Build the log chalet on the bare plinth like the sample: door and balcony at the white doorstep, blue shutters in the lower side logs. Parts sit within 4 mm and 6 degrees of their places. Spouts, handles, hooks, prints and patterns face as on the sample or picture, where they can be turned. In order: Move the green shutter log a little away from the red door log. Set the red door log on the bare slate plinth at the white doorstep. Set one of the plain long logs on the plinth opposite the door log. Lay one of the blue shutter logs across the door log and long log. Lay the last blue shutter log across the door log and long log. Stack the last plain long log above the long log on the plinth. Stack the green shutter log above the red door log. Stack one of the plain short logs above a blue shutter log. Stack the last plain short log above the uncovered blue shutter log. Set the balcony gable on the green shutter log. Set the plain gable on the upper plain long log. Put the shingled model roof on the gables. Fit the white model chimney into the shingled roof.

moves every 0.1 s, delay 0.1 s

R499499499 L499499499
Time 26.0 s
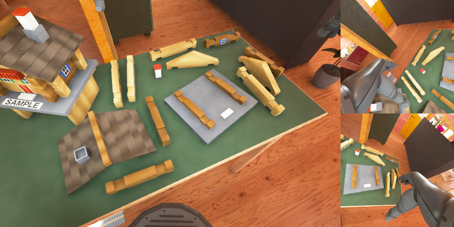C556 R568538306500600500501500600096t515488623i521606624m504606625r487607622l472604602e632525250 L470532345500600500499500400096t515512623i521394624m504394625r487393622l472396602e404517290

hold
Li501500500r500511501l500502501
Li502500500m501500500r500542494l502524507
Li502500500m502500500r502564467l506554496
Lr503552448l507562468
Lr502523455l504538454
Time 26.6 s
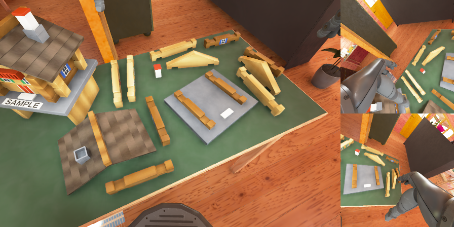C556 R568539306500600500501500600096t515488623i521606624m504606625r487607622l472604602e632525250 L470532345500600500499500400096t515512623i523395624m505394625r488449604l476436606e404517290

Lr501503476l502512463
Ll500499483
Lr500500497
Lr500500498
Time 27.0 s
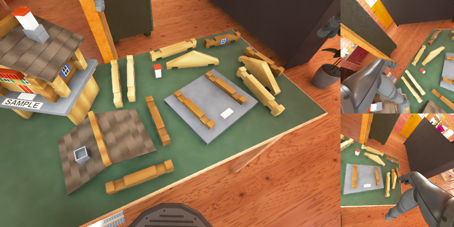C556 R568539306500600500501500600096t515488623i521606624m504606625r487607622l472604602e632525250 L470532345500600500499500400096t515512623i523394624m506394625r490460568l478461561e404517290

Ri501500500r500489501l500498501
Ri502500500m501500500r500458494l502476507
Rm502500500r502436467l506446496
Rm502500500r503448447l507439468
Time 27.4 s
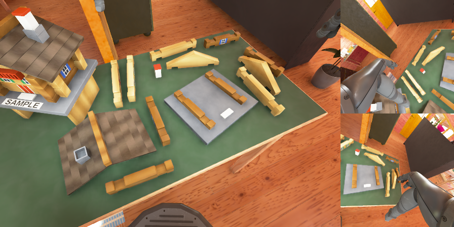C556 R568539306500600500501500600096t515488623i523605624m505606625r488564614l474578609e632525250 L470532345500600500499500400096t515512623i523394624m506394625r490460567l478461560e404517290

Ri501500500r502476456l504462454
Rl502488463
Rl500500483
Rr500501495l501500494
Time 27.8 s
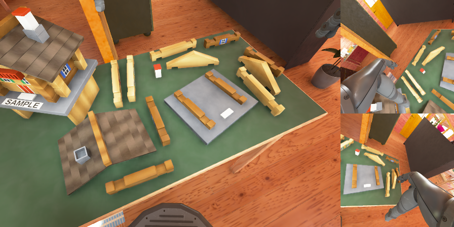C556 R568539306500600500501500600096t515488623i524605624m506606625r490540571l478539563e632525250 L470532345500600500499500400096t515512623i523394624m506394625r490460567l478461560e404517290

Rr500501496l500500498 B500497502
B501490507
B503481514
B505471521
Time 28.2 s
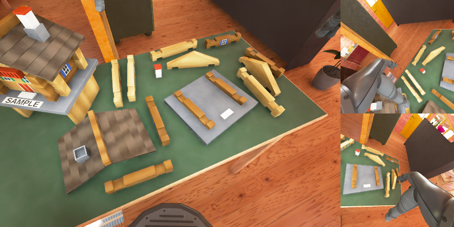C556 R568538306500600500501500600096t515488623i524605624m506606625r490540567l478539560e633525250 L470532345500600500499500400096t515512623i523394624m506394625r490460567l478461560e405517290

B507462527
B508454533
B509448537
B510444540
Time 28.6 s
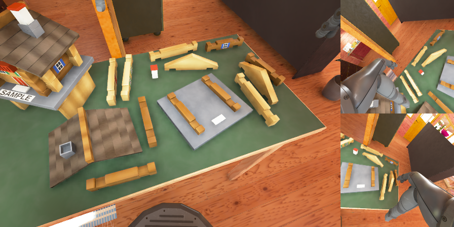C556 R568539306500600500501500600096t515488623i524605624m506606625r490540567l478539560e632525250 L470532345500600500499500400096t515512623i523394624m506394625r490460567l478461560e404517290

B511440543
B512439545
B512438545
B511440544
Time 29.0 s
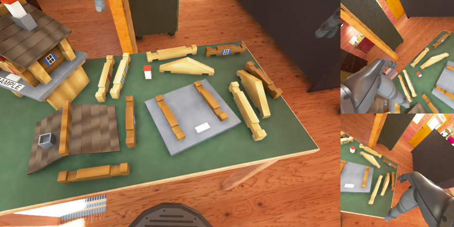C556 R568539306500600500501500600096t515488623i524605624m506606625r490540567l478539560e632525250 L470532345500600500499500400096t515512623i523394624m506394625r490460567l478461560e404517290

B511442542
B510446539
B508452535
B507459530
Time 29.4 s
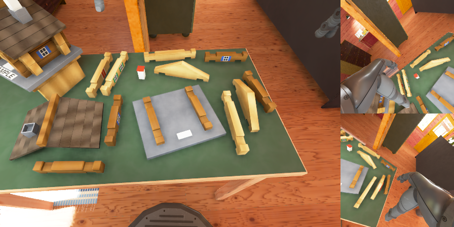C556 R568539306499600500501500600096t515488623i524605624m506606625r490540567l478539560e631524250 L469532345500600500499500400096t515512623i523394624m506394625r490460567l478461560e403517289

B506466525
B504475518
B502484511
hold
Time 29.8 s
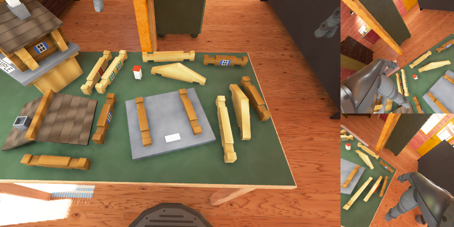C556 R567539306500600500501500600096t515488623i524605624m506606625r490540567l478539560e630524249 L469532345500600500499500400096t515512623i523394624m506394625r490460567l478461560e402517289

hold
hold
hold
hold
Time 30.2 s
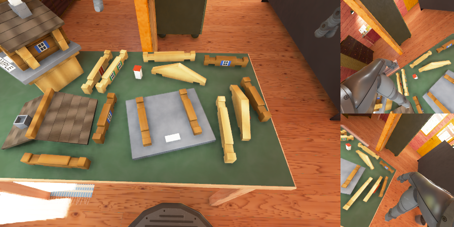C556 R568538306500600500501500600096t515488623i524605624m506606625r490540567l478539560e632524250 L470532345500600500499500400096t515512623i523394624m506394625r490460567l478461560e404517290

hold
hold
hold
hold
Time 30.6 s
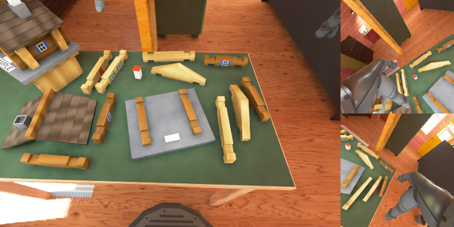C556 R568539306500600500501500600096t515488623i524605624m506606625r490540567l478539560e632525250 L470532345500600500499500400096t515512623i523394624m506394625r490460567l478461560e404517290

L496506502501497500500t500495501i501509501m500506500
L493514506501493500500t500489501i501514501m500511500
L490524511501488500500t500489501i500514501m500512500
L487529514502484500500t500487500i500511500m500512500
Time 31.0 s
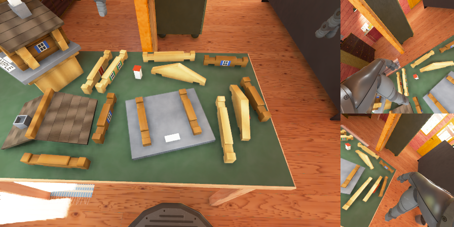C556 R568539306500600500501500600096t515488623i524605624m506606625r490540567l478539560e632525250 L468536346500600500505500400086t515505624i524406626m506402625r490460567l478461560e403518290

L486531514503481500500t500488500i500511500m500512500
L487530513503481500500t500487500i500511500m500512500
L488528512503481501500t500487500i500511500m500512500
L489527512503480501500t500489500i500510500m500512500e508506507
